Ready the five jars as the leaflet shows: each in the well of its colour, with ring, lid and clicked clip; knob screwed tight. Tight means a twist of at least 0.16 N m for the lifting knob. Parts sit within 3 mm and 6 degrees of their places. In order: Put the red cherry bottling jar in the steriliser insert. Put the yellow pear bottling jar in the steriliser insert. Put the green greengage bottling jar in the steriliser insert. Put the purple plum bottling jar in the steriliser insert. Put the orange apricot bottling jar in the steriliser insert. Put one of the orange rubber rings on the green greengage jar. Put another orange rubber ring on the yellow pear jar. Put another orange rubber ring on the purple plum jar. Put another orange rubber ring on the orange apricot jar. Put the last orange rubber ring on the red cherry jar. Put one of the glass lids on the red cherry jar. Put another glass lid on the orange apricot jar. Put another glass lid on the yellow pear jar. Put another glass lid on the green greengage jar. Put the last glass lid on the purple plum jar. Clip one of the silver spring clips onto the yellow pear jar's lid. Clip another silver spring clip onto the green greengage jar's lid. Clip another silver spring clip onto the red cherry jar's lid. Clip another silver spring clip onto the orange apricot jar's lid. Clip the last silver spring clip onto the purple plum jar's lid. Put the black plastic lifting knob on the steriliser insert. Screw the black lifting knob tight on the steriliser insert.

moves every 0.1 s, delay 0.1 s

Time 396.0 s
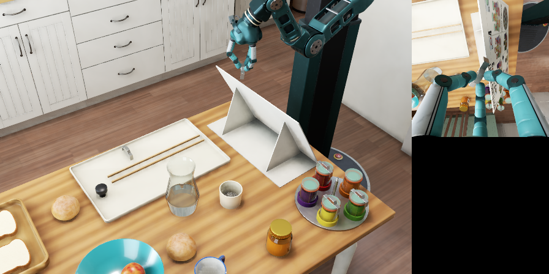C541 R533698573500600500600500497016t500483652i514508652m487508652e586690598

R529501457500490500500i500497499m502496498
R531500457500490500500i500497500m502496499
R532499458500490500500i500497500m502496499
R533499460500490500500i500497499m502496499
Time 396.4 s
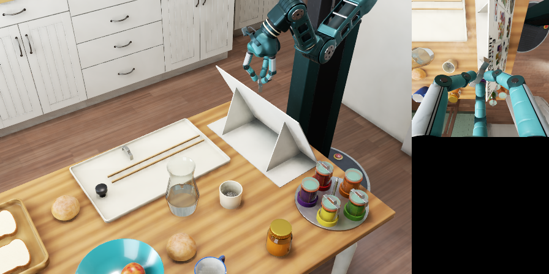C541 R546698555499600500599500512016t500483652i514508652m487508652e594690589

R535499461500490500500i499497499m502496498
R537498462499491499500i500497499m502496498
R538498463499491499500i500497499m502496498
R539499466500492500500i500497499m502496498
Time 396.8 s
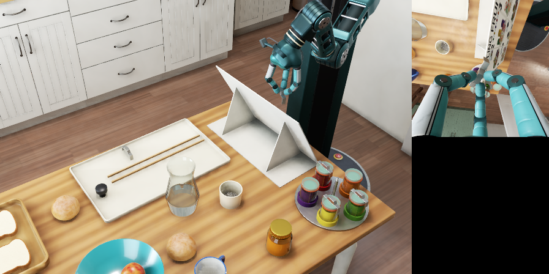C541 R562698539500600500597500526015t500483652i514508652m487508652e603689580

R541504469500492500500i500497500m502496499
R543509473500493500500i500497500m502496499
R542519479500494500500i499497500m502497499
R540528485499494500500i499497499m502496498
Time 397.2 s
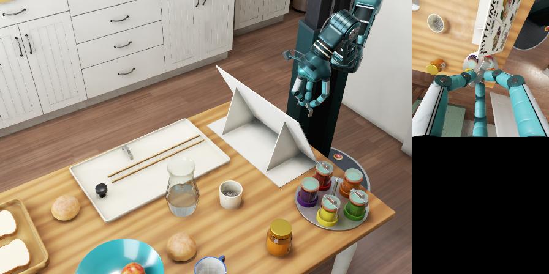C541 R577700528500600500594500535016t500483652i514508652m487508652e614690574

R537536490499495499500i499497499m502496498
R534539492500496499500i500497499m502496499
R532540493500496500500i500497499m502496499
R532541493500495500500i500497499m502496499
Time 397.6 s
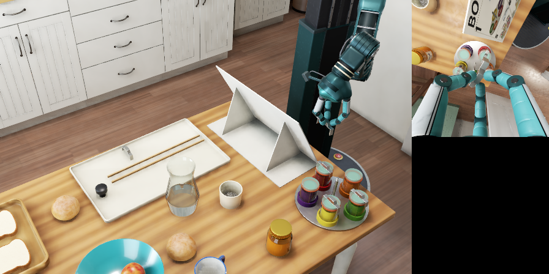C541 R595716522500600500590500543015t500483652i514508652m487508652e626700576

R532541493500495500500i499497499m502496498
R531542494500496500500i499497499m502496498
R531542494500496500500i499496499m502496498
R531541494500496499500t500506497i499496499m502496498
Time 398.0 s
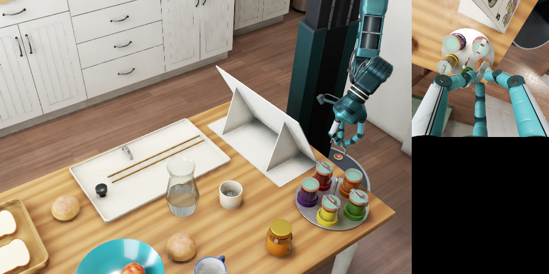C541 R607731520500600500588500548015t500483652i514508652m487508652e635710582

R530540494499496499500i499496499m502496498
R528538494499496500500i499496499m502496498
R521531496i499496499m503495498
R514522497500499500500i498496498m503495498
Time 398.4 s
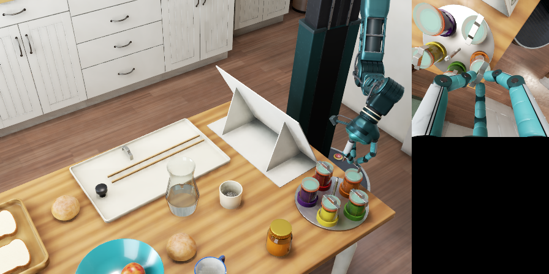C541 R621750517500600500584500554015t500483652i514508652m487508652e642715588

R506512499i498495498m503495498
R502504500i498495498m503495498
Rt500507497i499496499m503495498
Ri499496499m503495498
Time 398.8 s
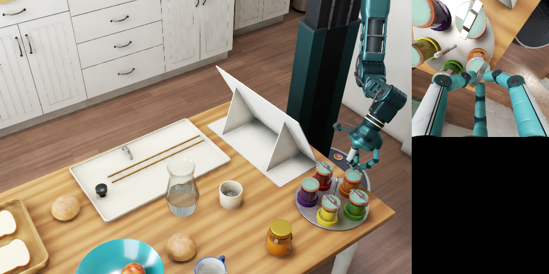C541 R623755517500600500584500554015t500483652i513508651m487507652e644716589

R500500500i499496499m503495498
R500504499i499496499m503495498
R499509497500502500500i499496499m503495498
R499513498i499495498m503495498
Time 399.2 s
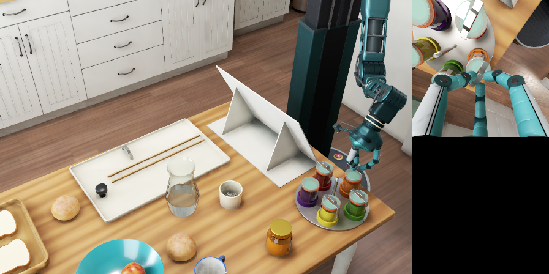C541 R623755517500600500584500554015t500483652i514508652m487507652e644716589

R500515499i499495498m503495498
R500513500i499495499m503495498
R500509500i499496499m503495498
R500505500i499496499m503495498
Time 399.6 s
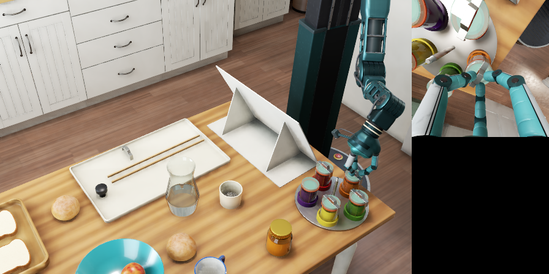C541 R623761516500600500585500553015t500483652i513508651m487507652e644717590

Ri499496499m502495498
Ri499496499m502495498
Ri499496499m502495498
Rt500506498i500496499m502496499
R500502500t500505499i500497500m501497500
R500501500t500504499i501498500m500497500
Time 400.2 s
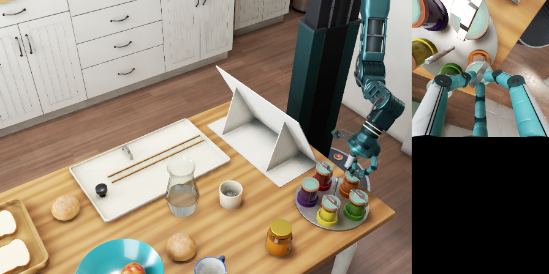C541 R623761516500600500585500553015t500483652i513508651m487507651e644717590

R500499500t500503499i501498500m500498500
R500498500500501500500i501498500m500498500
R500497499i501499500m500498500
R499495499t500503499i501499500m500498500
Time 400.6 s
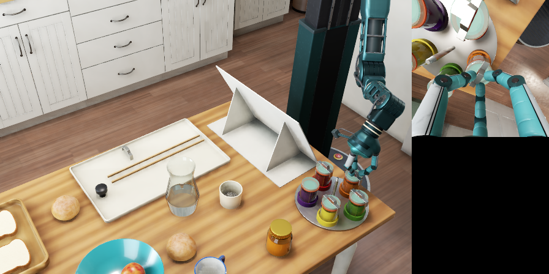C541 R623761516500600500585500552016t500483653i514508652m487508652e644717590

R499494499i500499500m500498499
R500494500i500499500m501498499
Ri498499499m502498499
hold
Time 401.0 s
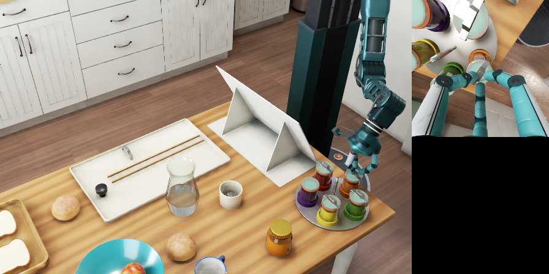C541 R623759516500600500586500552014t500485652i514508652m487507652e644716589

hold
R500499500t500492501i506503501m493504501
Rt500491501i507504501m491505501
R500498500
R499497501
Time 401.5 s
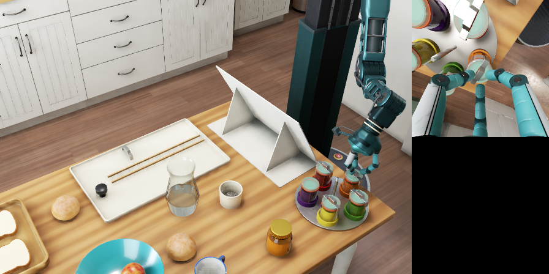C541 R623759516500600500585500552023t500479652i517510652m484509652e644716589

R495488503500501500500
R489478506500502500500
R479468510500503500500
R469464514500504500500
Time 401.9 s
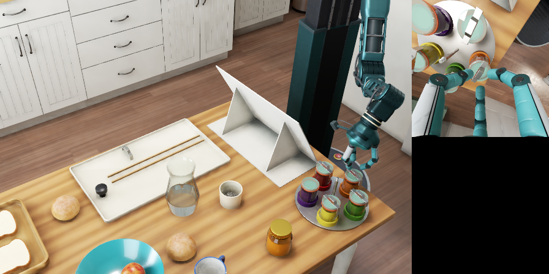C541 R620752518500600500586500550030t500477653i520512652m480512653e643716589

R465462516500505500500
R464461517501505500500
R465461518501505500500
R465461518501504500500
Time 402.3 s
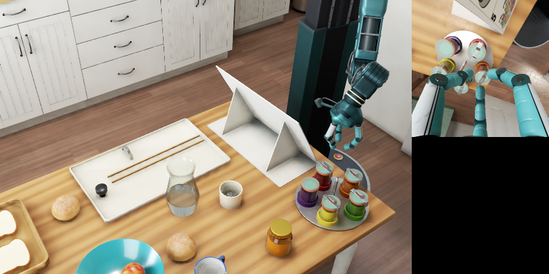C541 R605735524500600499590500544030t500477653i520512652m480512653e636714587

R465463517501504500500
R467465516500505500500
R474471513500504500500
R481479509
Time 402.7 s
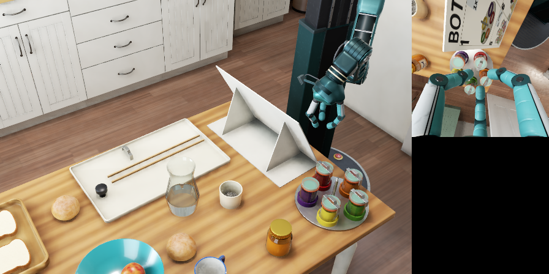C541 R592722530500600500592500539030t500477653i520512652m480512653e626708584

R490489505501501500500
hold
hold
hold
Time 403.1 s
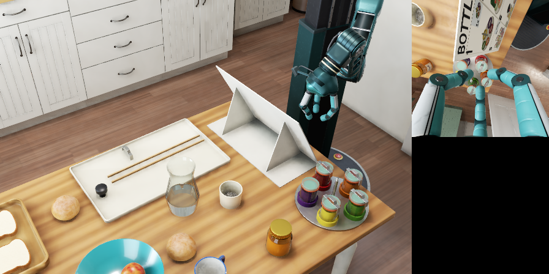C541 R587716533500600500593500537030t500477653i520512652m480512653e622705582

B499500501
B496500505
B491500512
B486500518
